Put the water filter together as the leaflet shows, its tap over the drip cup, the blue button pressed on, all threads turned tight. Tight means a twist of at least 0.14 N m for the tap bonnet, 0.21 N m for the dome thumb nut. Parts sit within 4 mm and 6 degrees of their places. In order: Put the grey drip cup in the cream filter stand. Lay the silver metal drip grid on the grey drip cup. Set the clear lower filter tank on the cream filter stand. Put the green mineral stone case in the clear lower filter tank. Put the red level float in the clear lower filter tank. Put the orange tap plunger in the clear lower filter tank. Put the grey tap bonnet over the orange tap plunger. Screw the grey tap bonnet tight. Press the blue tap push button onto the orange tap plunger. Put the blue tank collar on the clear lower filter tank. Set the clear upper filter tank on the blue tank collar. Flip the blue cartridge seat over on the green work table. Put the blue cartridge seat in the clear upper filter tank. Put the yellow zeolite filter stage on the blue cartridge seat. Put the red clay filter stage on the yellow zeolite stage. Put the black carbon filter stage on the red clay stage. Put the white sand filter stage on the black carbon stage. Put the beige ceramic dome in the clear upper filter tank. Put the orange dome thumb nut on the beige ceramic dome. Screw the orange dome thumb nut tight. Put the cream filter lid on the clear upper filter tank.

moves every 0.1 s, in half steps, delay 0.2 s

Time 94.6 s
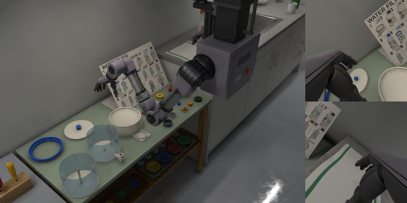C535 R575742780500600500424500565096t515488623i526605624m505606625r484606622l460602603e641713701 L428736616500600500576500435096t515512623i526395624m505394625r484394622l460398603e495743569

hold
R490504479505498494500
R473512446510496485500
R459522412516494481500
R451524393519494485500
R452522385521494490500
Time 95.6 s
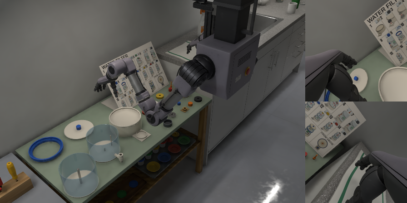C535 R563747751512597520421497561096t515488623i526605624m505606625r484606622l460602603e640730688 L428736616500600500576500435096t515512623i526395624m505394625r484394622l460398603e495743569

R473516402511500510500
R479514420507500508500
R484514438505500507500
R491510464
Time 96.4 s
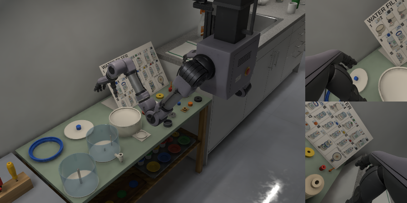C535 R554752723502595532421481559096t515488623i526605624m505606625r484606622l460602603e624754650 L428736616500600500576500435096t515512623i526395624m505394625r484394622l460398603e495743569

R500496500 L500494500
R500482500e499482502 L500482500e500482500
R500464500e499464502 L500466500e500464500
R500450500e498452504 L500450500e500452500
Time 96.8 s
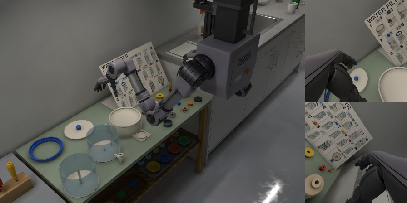C535 R554752723502595532421482559096t515488623i526605624m505606625r484606622l460602603e624754650 L428735616500600500576500435096t515512623i526395624m505394625r484394622l460398603e495743569

R500448500e497454505 L500448500e496452503
R500452500e497456505 L500450500e496454503
R500456500e499458502 L500458500e500458500
R500458500e499458502 L500458500e500458500
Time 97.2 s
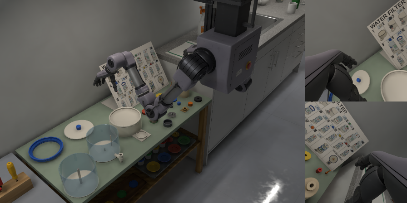C535 R554742723502595532421482559096t515488623i526605624m505606625r484606622l460602603e624746651 L428725616500600500576500435096t515512623i526395624m505394625r484394622l460398603e494735570

R500460500e500458500 L500460500e501458498
R499472502e504460493 L500470500e507462495
R500486500e502474492 Le507478495
R501498498
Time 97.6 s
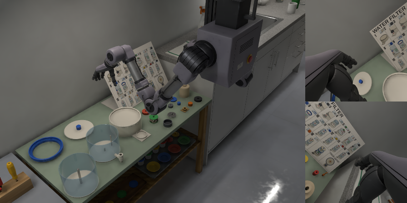C535 R554733723501595532421482559096t515488623i526605624m505606625r484606622l460602603e624737651 L428716616500600500576500435096t515512623i526395624m505394625r484394622l460398603e494726570

hold
hold
hold
B500499500
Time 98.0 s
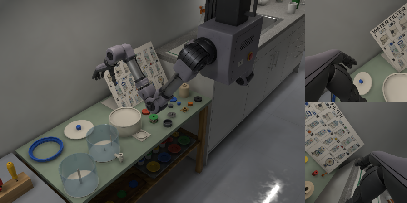C535 R554732723502595532421482559096t515488623i526605624m505606625r484606622l460602603e624734650 L428716616500600500576500435096t515512623i526395624m505394625r484394622l460398603e495723569

B500493500
B500482500
B500468500
B500456500
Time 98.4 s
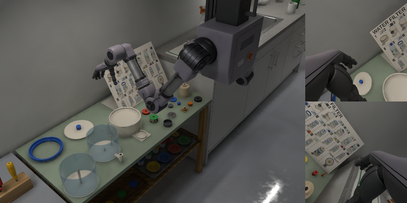C535 R555732724501595531421482559096t515488623i526605624m505606625r484606622l460602603e625734650 L429716617500600500576500435096t515512623i526395624m505394625r484394622l460398603e495723570

B500447500
B500439500
B500435500
B500432500
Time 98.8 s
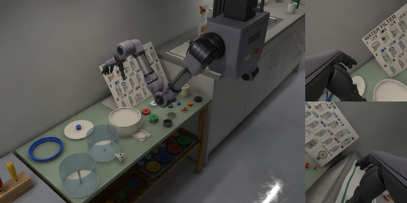C535 R567732738502595532421482559096t515488623i526605624m505606625r484606622l460602603e635734663 L441716631500600500576500435096t515512623i526395624m505394625r484394622l460398603e506723582

B500432500
B500436500
B500442500
B500449500
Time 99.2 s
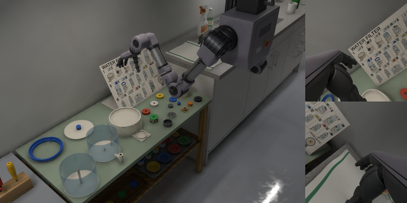C535 R586732760502595532421482559096t515488623i526605624m505606625r484606622l460602603e653734684 L460716653500600500576500435096t515512623i526395624m505394625r484394622l460398603e524723603

B500458500
B500471500
B500484500
hold
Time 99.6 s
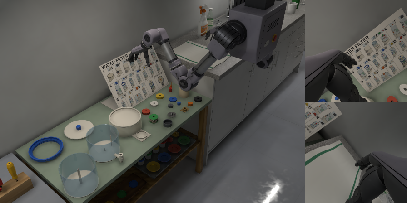C535 R599732775502595532421482559096t515488623i526605624m505606625r484606622l460602603e668734700 L473716668500600500576500435096t515512623i526395624m505394625r484394622l460398603e539723620

hold
hold
hold
hold
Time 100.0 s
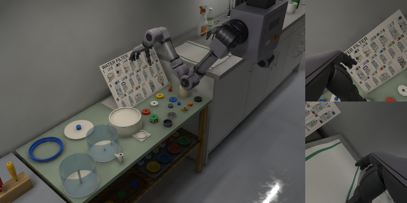C535 R600732776501595532421482559096t515488623i526605624m505606625r484606622l460602603e671734703 L474716669500600500576500435096t515512623i526395624m505394625r484394622l460398603e541723623

hold
hold
L506540492500494500500t500497501i500503501m500503500r500503500l500502501
L514584480501486498500t500494501i499506501m500507500r501507500l501505502
L525618468501482498500t500491501i499509501m500510500r501509500l501507503
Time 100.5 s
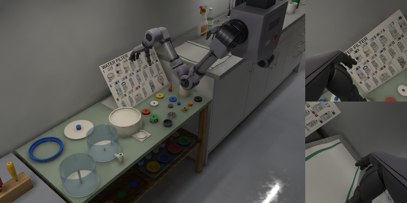C535 R600732776502595532421482559096t515488623i526605624m505606625r484606622l460602603e670734703 L474716669500600500576500435096t515512623i526395624m505394625r484394622l460398603e541723623

L529622463501482498500i500505500m500505500r500505500l501506503
L533622461501484498500t500495500i500504500m500505500r500505500
L540626455499486497500t500495501m500502500
L548620452496490498500t500482501i499509501m500506500
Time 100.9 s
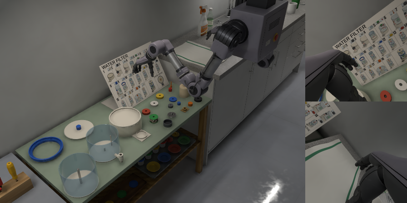C535 R600732776502595532421482559096t515488623i526605624m505606625r484606622l460602603e670734703 L478736664501600501582500443085t515503624i525403626m505403625r485402622l462404606e554731613

L552614450496490498500t500499500i500501500m500501500
L558612446498490499500t500493500i500503500m500503500
L563608440497492501500t500509499i500497499m500499500
L569600438499494502500
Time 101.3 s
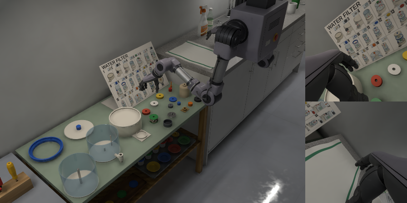C535 R600732776502595532421482559096t515488623i526605624m505606625r484606622l460602603e670734703 L488760655503600499587497451069t515492625i524409626m505407625r485405622l462406607e572736600

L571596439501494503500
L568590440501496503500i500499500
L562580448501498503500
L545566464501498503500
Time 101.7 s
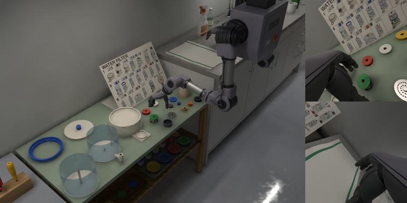C535 R600732776502595532421482559096t515488623i526605624m505606625r484606622l460602603e670734703 L501782642502600499589498455078t515500625i525406625m505406625r485405622l462406607e590735587

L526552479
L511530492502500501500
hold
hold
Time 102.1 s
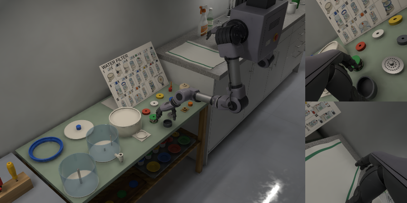C535 R600732776502595532421482559096t515488623i526605624m505606625r484606622l460602603e670734703 L511796634500600499590500457079t515500624i525406625m505406625r485405622l462406607e600732580

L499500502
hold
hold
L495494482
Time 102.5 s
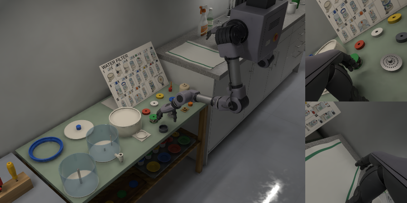C535 R600732776502595532421482559096t515488623i526605624m505606625r484606622l460602603e670734703 L511798633500600500590500456079t515500624i525406625m505406625r485405622l462406607e600732580

L489488463499500497500
L477490448
L467498446500498500500
L471508454
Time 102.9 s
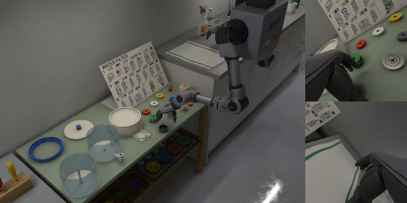C535 R600732776502595532421482559096t515488623i526605624m505606625r484606622l460602603e670734703 L511797630501600500590499456079t515500624i525406625m505406625r485405622l462406607e598731576

L480512468501500503500
L490508484
L496504494
hold
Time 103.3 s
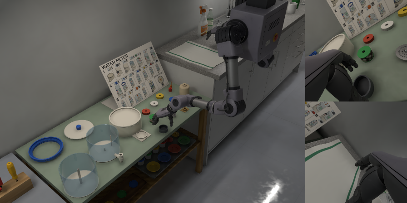C535 R600732776501595532421482559096t515488623i526605624m505606625r484606622l460602603e670734703 L505797621500600500590500457079t515500624i525406625m505406625r485405622l462406607e592728566

hold
L500516500t500499500i500502500m500502500r500502500l500501501
L499532502t500495500i500505500m500505500r500505500l501504502
L501536503t500492500i499508500m500509500r501508500l502507502
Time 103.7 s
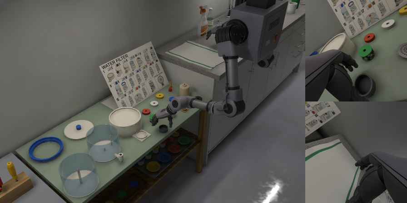C535 R600732776502595532421482559096t515488623i526605624m505606625r484606622l460602603e670734703 L504798620500600500590500457079t515500624i525406625m505406625r485405622l462406607e591728565

L501528503t500490500i499510500m500510500r501510500l502509501
L500516500t500499500i500501500m500501500r501507500l501505500
Lt500486500i499507500m500503500r501506500l501504499
Lt499500500i500501500r500501500l500498500
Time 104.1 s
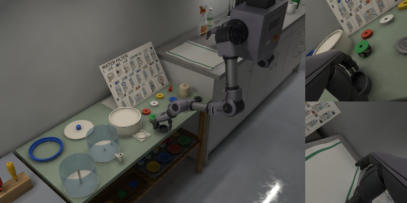C535 R600732776502595532421482559096t515488623i526605624m505606625r484606622l460602603e670734703 L504805620500600500590500457061t515492625i524416625m505416625r486415622l464416610e591730568

Lt500497500i500505500m500505500r500503500l500502500
Lt501494499i500504500m500502500r500503500l501504500
Lt502476496i499512499m500505499r500502500l501503500
Lt503463490i499519497m500509498r500503500l501503500
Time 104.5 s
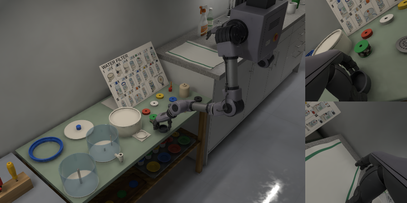C535 R600732776502595532421482559096t515488623i526605624m505606625r484606622l460602603e670734703 L504805620500600500590500457055t515489625i524418626m505418625r486419622l465418610e591730569

Lt502470493i499518497m500509498
L498498499t502477495i499517497m500510498r500504500l501503500
L491490496502494496500t502480497i499516498r500504500l501503500
L480482490504484496500t503480496i499515498
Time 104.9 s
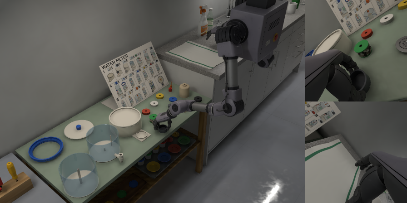C535 R600732776502595532421482559096t515488623i526605624m505606625r484606622l460602603e670734703 L504805620500600500590500457050t514483624i524419626m505418625r486422622l465422610e591730569

L453470479502464501500i499514498m500508498
L428464469496446504500t503480496m500508499
L413464464493432505500
L410470464494428504500t502480497
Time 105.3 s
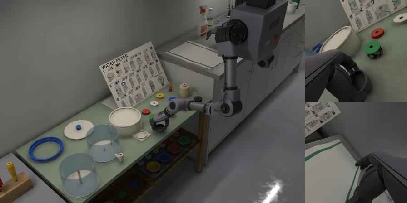C535 R600732776502595532421482559096t515488623i526605624m505606625r484606622l460602603e670734703 L498801617501600501596500473051t515485624i524419625m505419625r487425622l466425610e588729567

L412486465497432501500
L417504470503438499500
L430516479502450501500
L448520492501464503500
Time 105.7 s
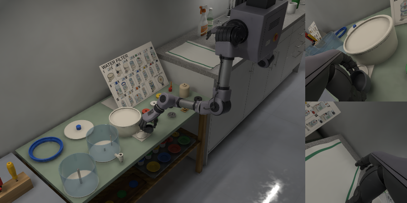C535 R600732776502595532421482559096t515488623i526605624m505606625r484606622l460602603e670734703 L480796610500600499598501520051t515485624i524420625m505419625r487425622l466425610e576731573

L473516500498482504500
L493506501499494502500
hold
hold
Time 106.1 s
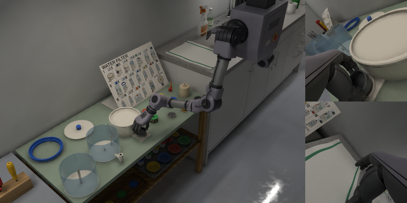C535 R600732777501595532421482559096t515488623i526605624m505606625r484606622l460602603e670734703 L471799608498600500591502541051t515485624i524420625m505419625r487425622l466425610e566733581

hold
hold
L500506500
L499512502
L499516502
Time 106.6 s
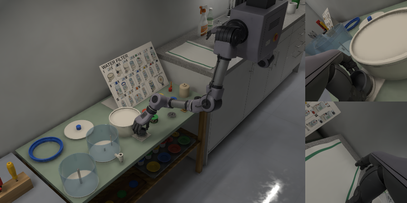C535 R600732776502595532421482559096t515488623i526605624m505606625r484606622l460602603e670734703 L471799608498600500591502541051t515485624i524420625m505419625r487425622l466425610e566733581

L499514502
L498512499
L498512499
L500508500
